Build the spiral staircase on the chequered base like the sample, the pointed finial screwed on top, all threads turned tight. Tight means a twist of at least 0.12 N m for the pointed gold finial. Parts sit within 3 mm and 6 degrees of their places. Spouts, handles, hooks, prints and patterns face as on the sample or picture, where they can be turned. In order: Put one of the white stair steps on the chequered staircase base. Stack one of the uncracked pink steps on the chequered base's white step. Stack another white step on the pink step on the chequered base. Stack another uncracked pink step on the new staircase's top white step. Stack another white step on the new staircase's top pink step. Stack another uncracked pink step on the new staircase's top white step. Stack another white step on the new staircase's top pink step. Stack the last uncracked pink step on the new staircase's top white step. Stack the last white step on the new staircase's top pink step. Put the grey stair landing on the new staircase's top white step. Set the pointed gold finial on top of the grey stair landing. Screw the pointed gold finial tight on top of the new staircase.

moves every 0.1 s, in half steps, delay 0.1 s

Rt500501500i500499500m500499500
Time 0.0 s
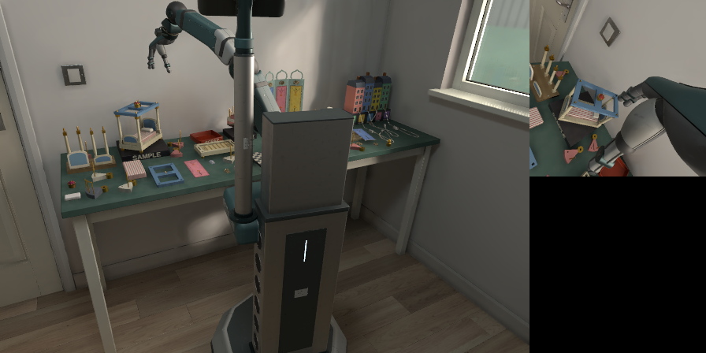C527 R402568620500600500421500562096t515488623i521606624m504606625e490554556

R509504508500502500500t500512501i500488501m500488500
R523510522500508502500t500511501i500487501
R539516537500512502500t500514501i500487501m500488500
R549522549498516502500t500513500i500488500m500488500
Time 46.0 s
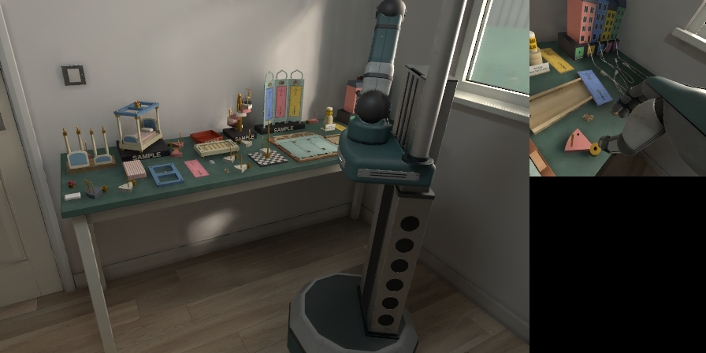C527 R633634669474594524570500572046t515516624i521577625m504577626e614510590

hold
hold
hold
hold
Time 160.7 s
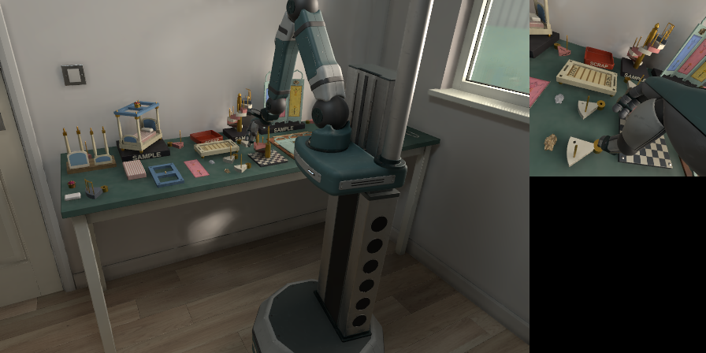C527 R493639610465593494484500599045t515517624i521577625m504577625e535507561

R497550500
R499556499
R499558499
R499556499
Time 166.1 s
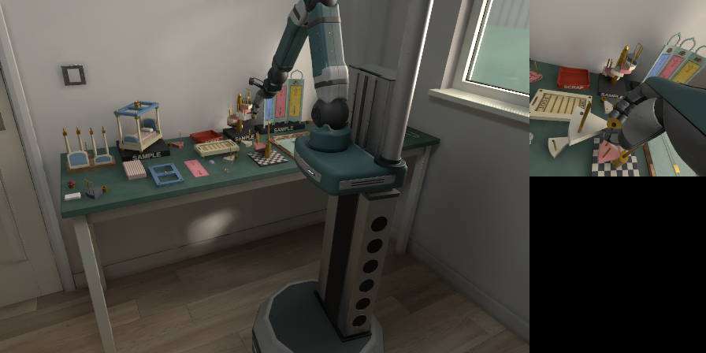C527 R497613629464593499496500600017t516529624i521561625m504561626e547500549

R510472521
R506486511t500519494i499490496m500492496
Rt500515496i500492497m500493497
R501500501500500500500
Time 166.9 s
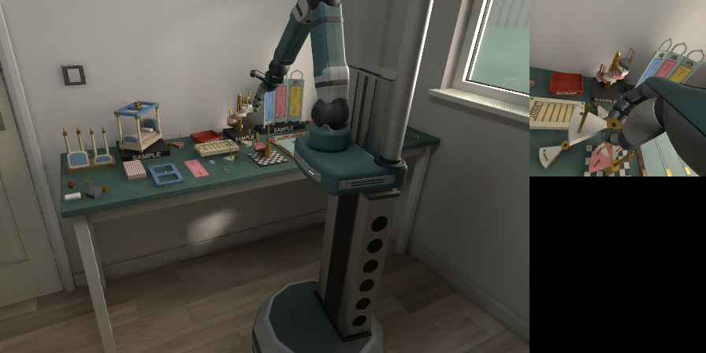C527 R499608633464593500498500600018t516528624i522560625m504561625e549499548

B463499522
R506498500 B452499529
B447498530
B448499529
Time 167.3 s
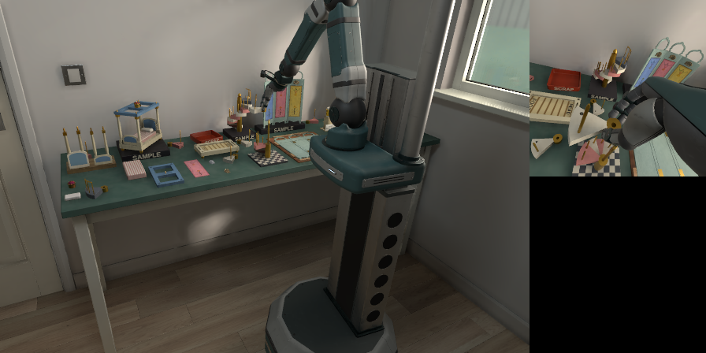C527 R509608634464593497492500600018t516528624i522560625m504561625e562499551

B455499524
R497500500 B466499518
B481500511
hold
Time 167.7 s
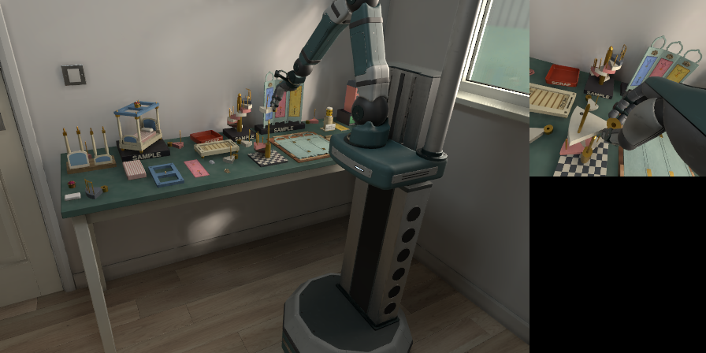C527 R519608635464593495485500599018t516528624i522560625m504561625e579499557

hold
hold
R504500502
hold
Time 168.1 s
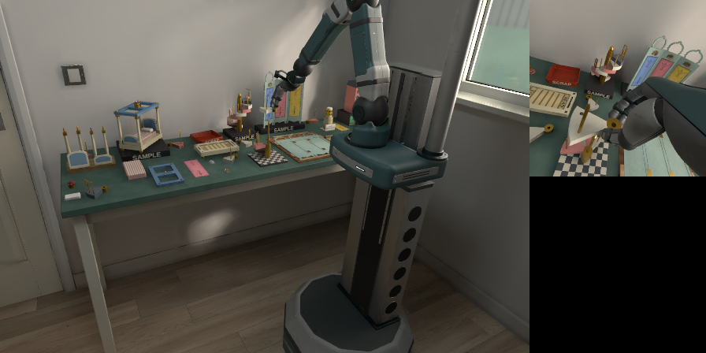C527 R518608635465593495485500599018t516528624i522560625m504561625e581499557

hold
hold
R493506498500496497500
R485514497502490496500
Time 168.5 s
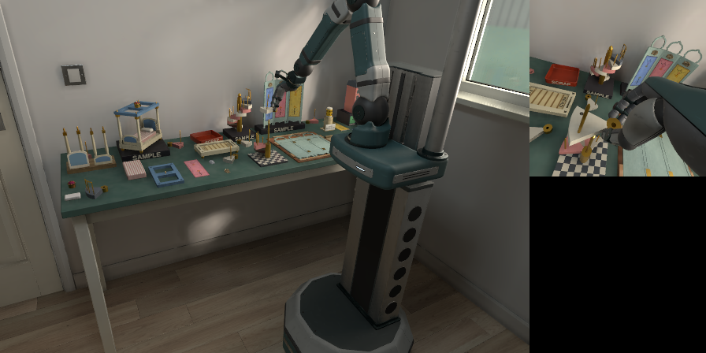C527 R519608635465594495484500599018t516528624i522560625m504561625e581499557

R476520495502488493500
R476520495501488494500
R481518495502490496500
R486514495502492496500
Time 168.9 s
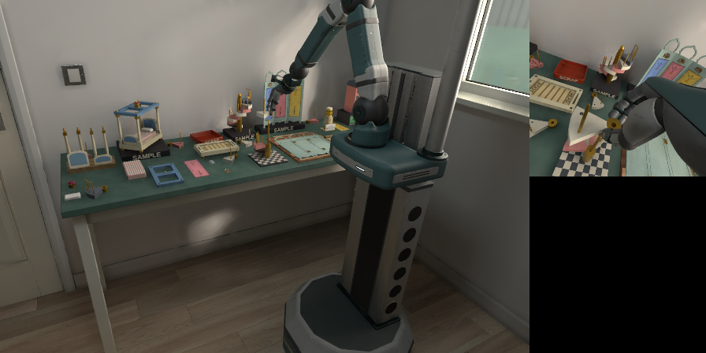C527 R514612634470595493476500597018t516528624i522560625m504561625e577501560

hold
R497500500
hold
hold
R499506498
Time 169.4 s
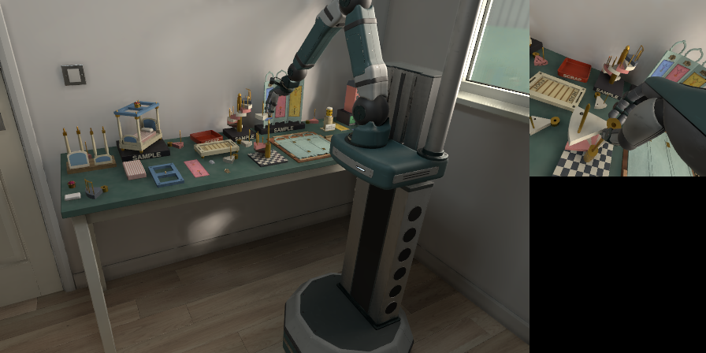C527 R513614634471595493473499596018t516528624i522560625m504561625e576501562

R499512498
R500516500
R500516500
R500514500
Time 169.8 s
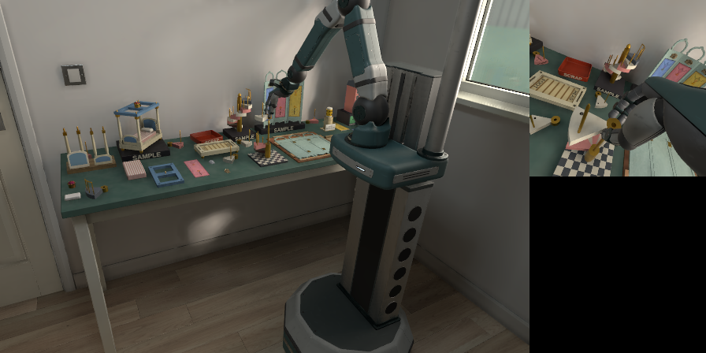C527 R513616634471595493473499596018t516528624i522560625m504561625e575502563

R500514500
R500518500
R500522500
R500524500
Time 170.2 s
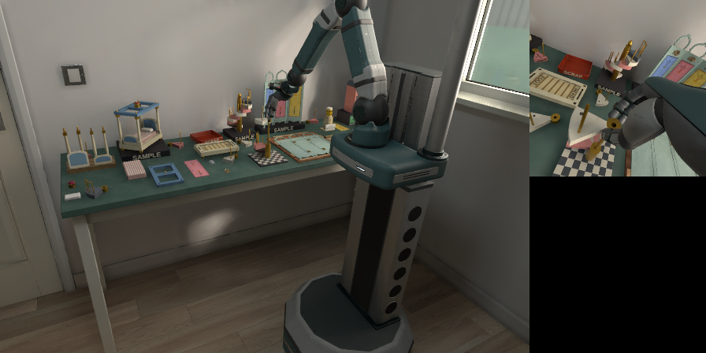C527 R513620634471595493473499596018t516528624i522560625m504561625e573503565

R499526498
R499526498
R500524500
R500518500
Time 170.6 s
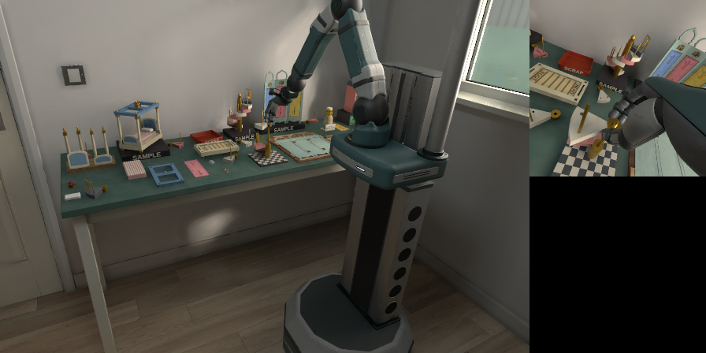C527 R513625634471595493473499596017t516528624i522560625m503561625e570505569

R500512500
R500508500
R500502500
Rt500516495i499493498m501493497
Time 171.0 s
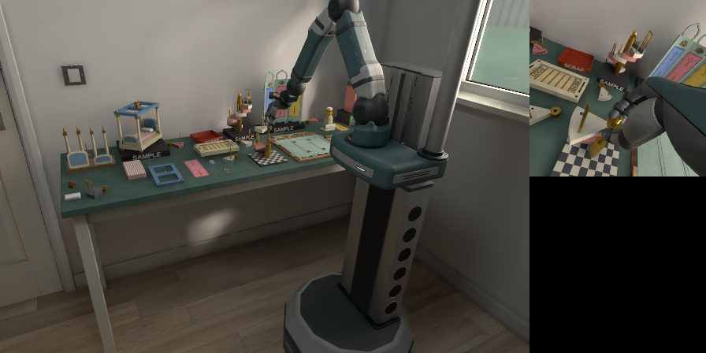C527 R513628634471595493473499596017t516528624i522560625m503561625e569507571

hold
hold
R499502498
R499506498502498499500
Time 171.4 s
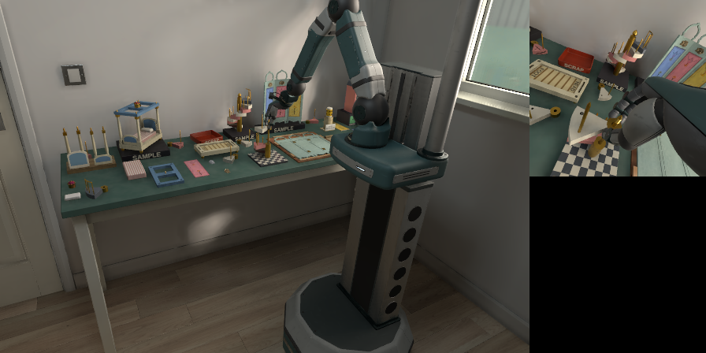C527 R513628634471595493473499596018t516529624i521561625m504562626e569507571

R500510500
R500510500500500500500
R500510500
R500510500
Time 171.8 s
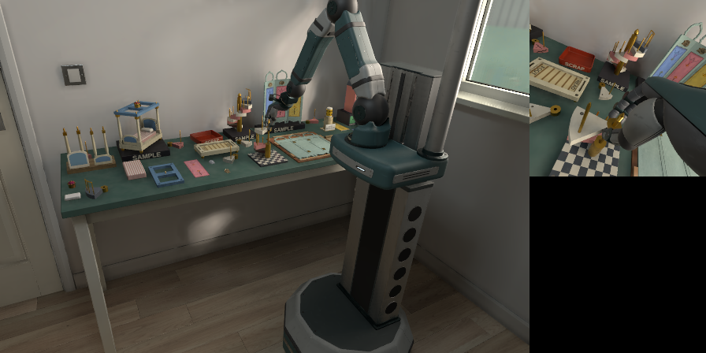C527 R513630634472596493473499596018t516529624i521561625m504562626e568507572

hold
hold
hold
R500510500
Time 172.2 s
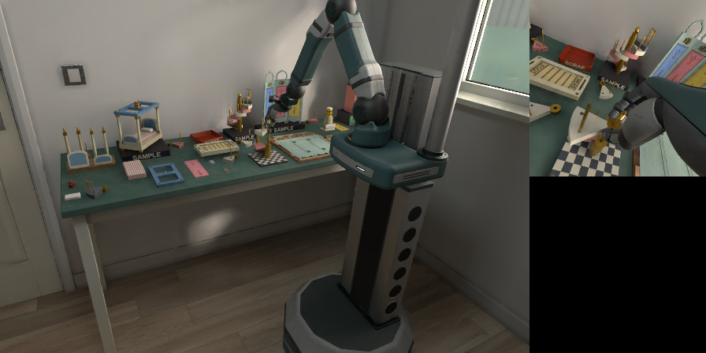C527 R513631634471596493473499596018t516529624i521561625m504562626e567508573

R500520500
R500528500
R500530500
R500534500
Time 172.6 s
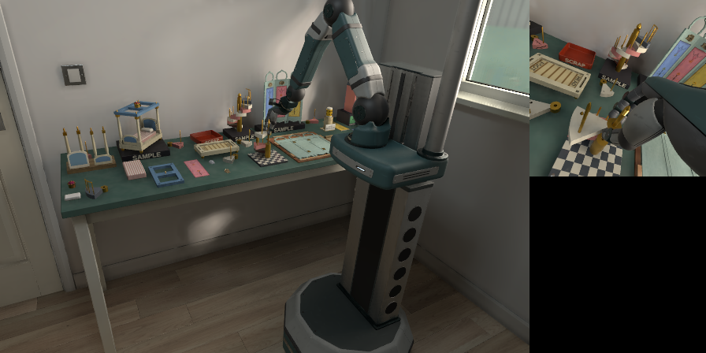C527 R513635634471596493473499596018t516529624i521561625m504562626e566510575

R500534500
R500530500
R500524500
R500518500
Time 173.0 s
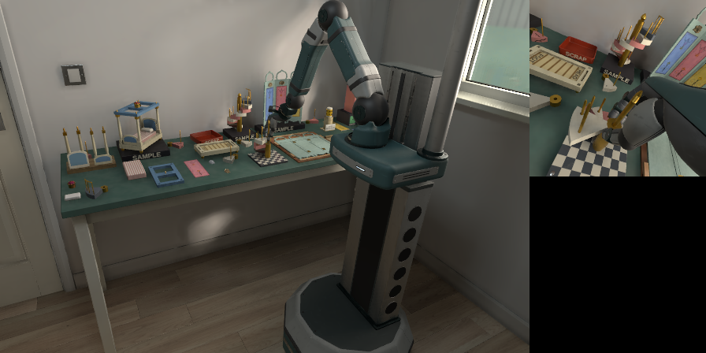C527 R513642634471596493473499596017t516529624i521561625m504562626e562514580

R500512500
R500506500
R500502500
hold
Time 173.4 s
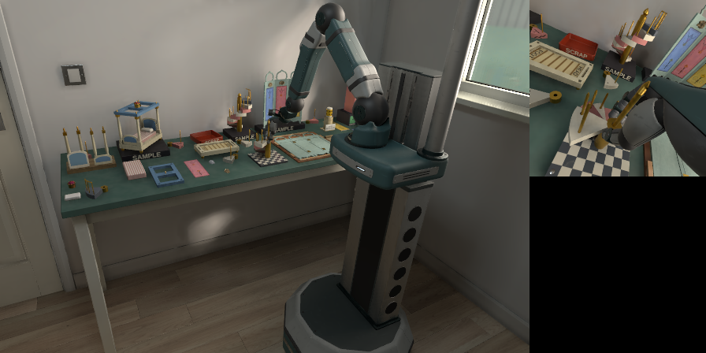C527 R513645634471596493473499596017t516529624i521561625m504562625e561516581

hold
Rt500508498i499496499m500496499
Rt500501500i500499500m500499500
Rt500498500i500502500m500502500
Rt500496500i500504500m500504500
Rt500490500i500513500m500512500
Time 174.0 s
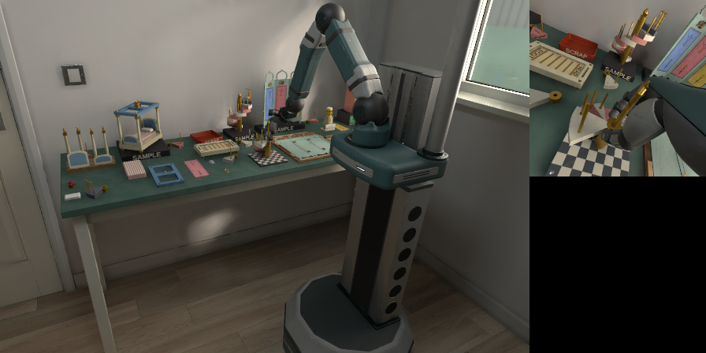C527 R513645634471596493473499596021t516527624i521562625m504563626e561516581

Rt500487500i500515500m500515499
Rt500492500m500511499
Ri500505500
Rm500501500
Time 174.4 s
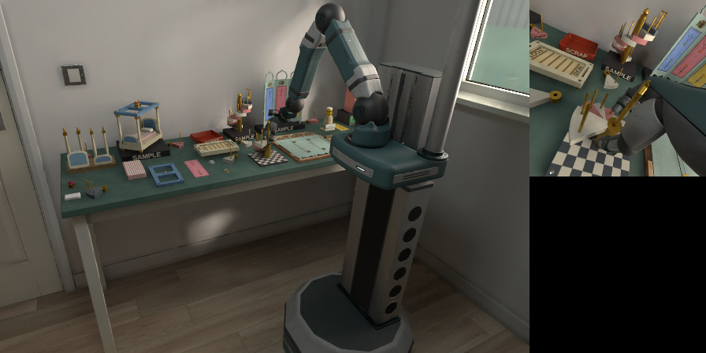C527 R513645634471596493473499596046t516516624i521577625m504577625e561516581

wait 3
R500480500
R500458500
R502438499
R499426498t499505500i500496500m500496500
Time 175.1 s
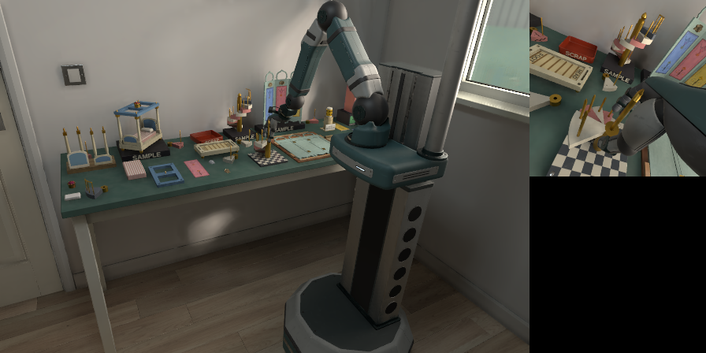C527 R513641634471596493473499596047t516516624i521577625m504578625e563513579

R490416500502494496500t500506500m500499500
R480414500505488494500t500504500m500496500
R469434499508480491500t500507499i500495499
R457460500510472487500t499500500i500499500
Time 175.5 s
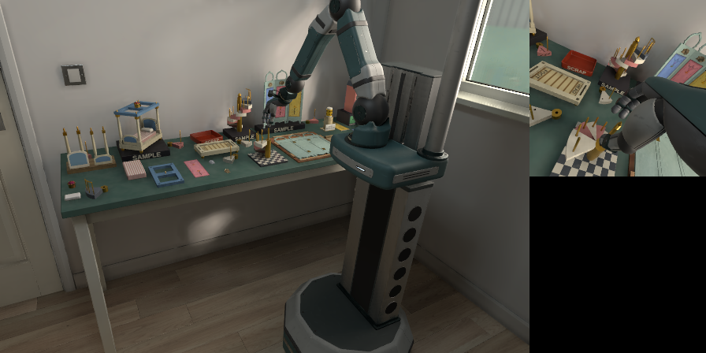C527 R511623634474596494468498595039t515520624i521573625m504575625e570505568

R450482500512468486500t500507499i500495499
R450496498512470486500t500498500i500502500
R452502496512470486500
R451504495513468487500t500496501i500503501
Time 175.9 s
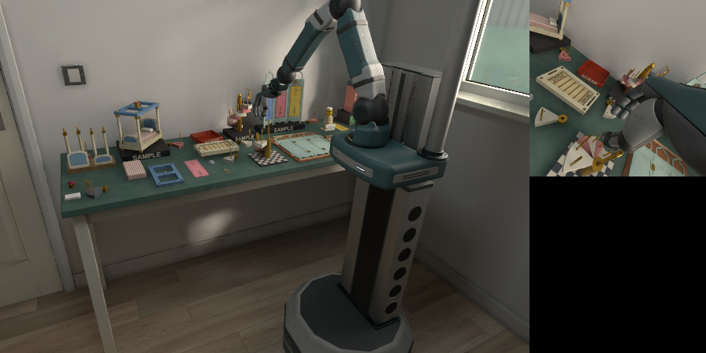C527 R502618634485599497448494585032t515525624i521570625m504573625e568505566

R449504496513470487500
R451504495513470487500
R450504493514470489500
R448506492514470489500
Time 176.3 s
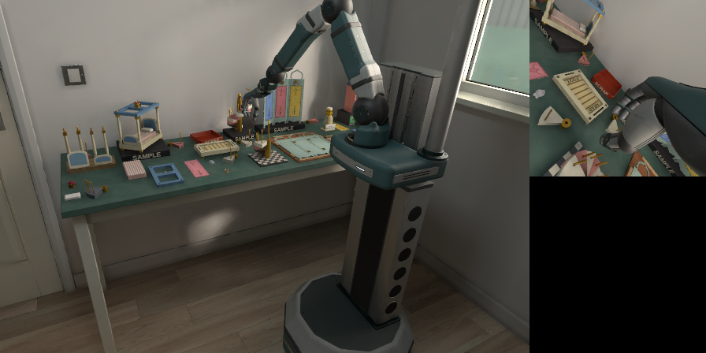C527 R491619634495600505429493570037t515521625i521573626m504573625e563508568

R448506492516470488500
R448504492516468488500
R449504489514470489500
R447504487514470489500
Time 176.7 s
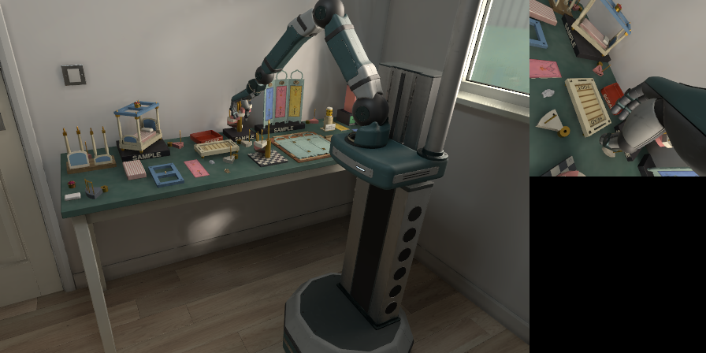C527 R481620633502599517414494550037t515521625i521573626m504573625e557512569

R450506488514470489500
R453504488513472490500
R459504489511476492500
R464504489511480494500
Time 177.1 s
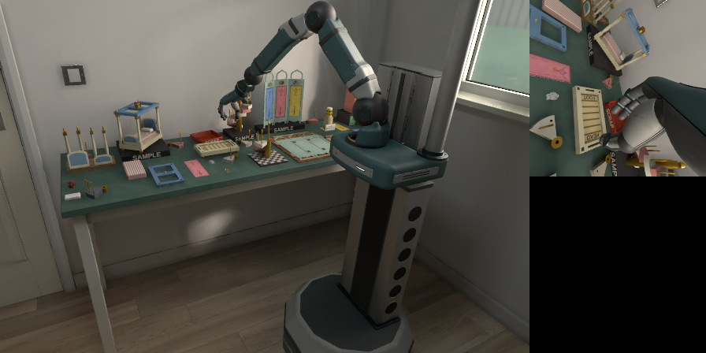C527 R470621631506596528404497529037t515521625i521573626m504573625e551515570

R471502492508486497500
R480502493505490496500
R490500497503494498500
hold
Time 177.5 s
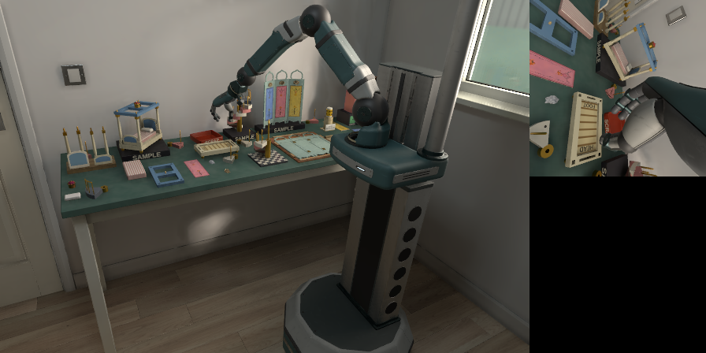C527 R463621630506594535401500517037t515521625i521573626m504573625e547518570

hold
hold
hold
B495500497
B485500492
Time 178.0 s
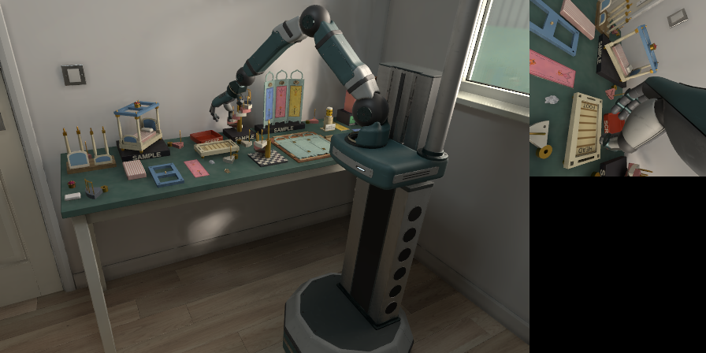C527 R463621630506593535401500516037t515521625i521573626m504573625e547518570

B475500487
B465500484
B456501479
B449501473
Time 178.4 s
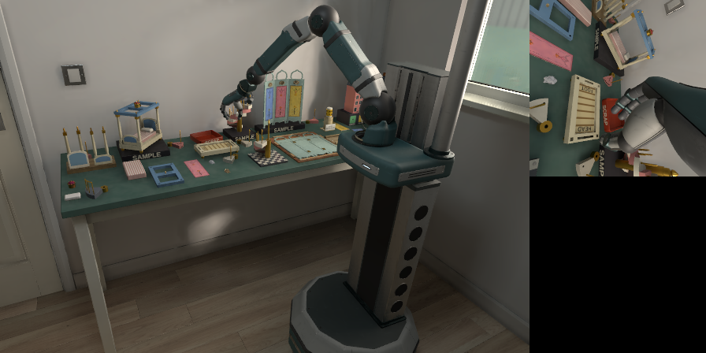C527 R476621640508593535402500520037t515521625i521573626m504573625e558518576

B443501470
B438501467
B435502464
B434502462
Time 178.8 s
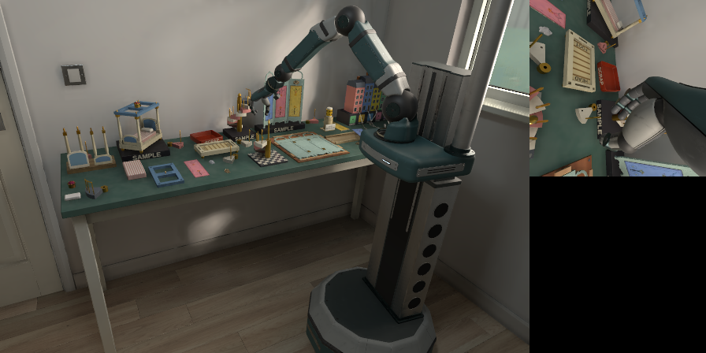C527 R508621661511593534404500529037t515521625i521573626m504573625e584518590

R501500501 B434502463
B436502465
B440502466
B445502469
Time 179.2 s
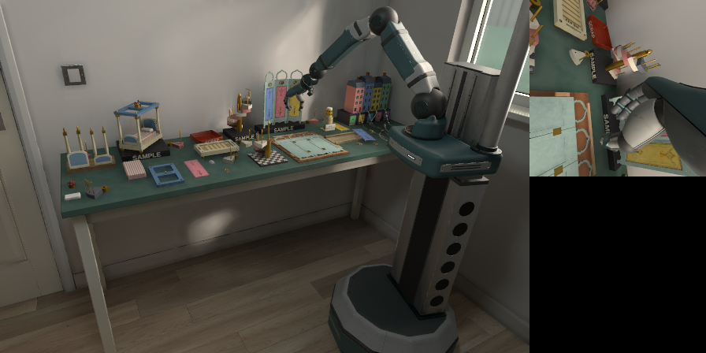C527 R550621683514593533408500540037t515521625i521573626m504573625e616518604

R498500499 B451501473
B459501478
B468501482
R497500498 B477501487
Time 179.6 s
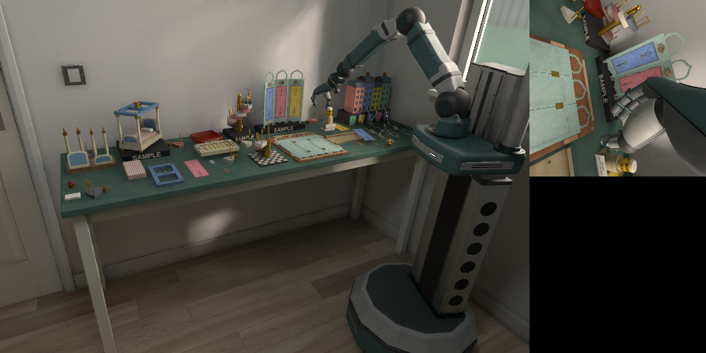C527 R582621696517593531412500548037t515521625i521573626m504573625e641518612

B487500494
B499500496
B511500490
B524500478
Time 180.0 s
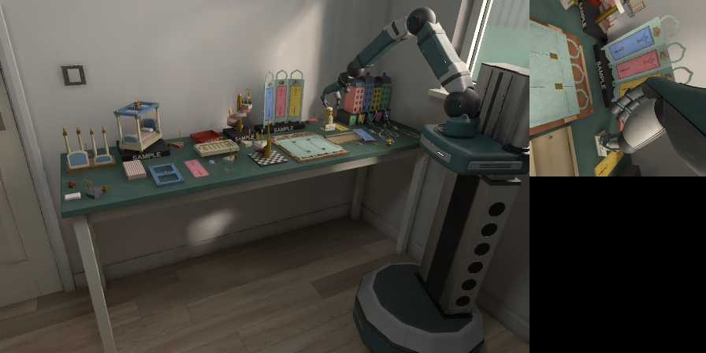C527 R591621699518594531413500550037t515521625i521573626m504573625e649518614

R501502503 B536499465
B546498455
B553497449
B559497446
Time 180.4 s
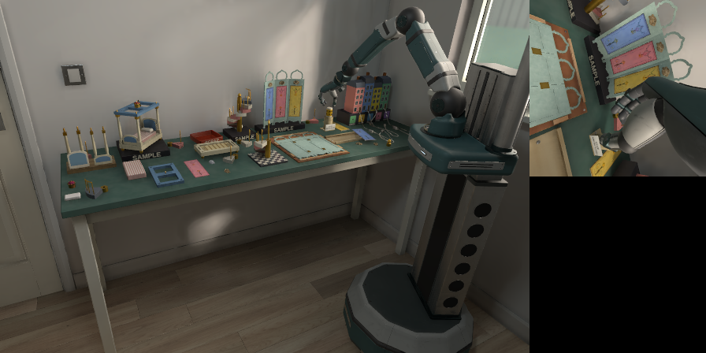C527 R589621707520593529418500557037t515521625i521573626m504573625e638518617

B562497445
B562497446
R502500501 B560497447
B554497452
